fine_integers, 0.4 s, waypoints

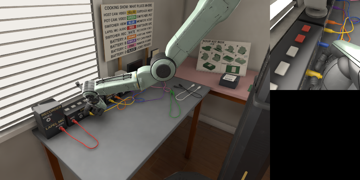R 670 173 25, 47 22 -85, -13 -94 -31, 6, tips 22 38 129, 25 75 130, 8 52 86, -14 48 76. Base. Camera 23 727 635, 46 -75 -48, -85 -53 1
67003,17346,2542,-27688,2886,-6707,623,2234,3796,12928,2453,7487,13018,823,5171,8615,-1369,4833,7636,0,0,0

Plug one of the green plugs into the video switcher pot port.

65838,17272,5109,-27756,3085,-6821,1029,2234,3496,12828,2319,7667,13027,824,5276,8986,-1369,4833,8136,0,0,0
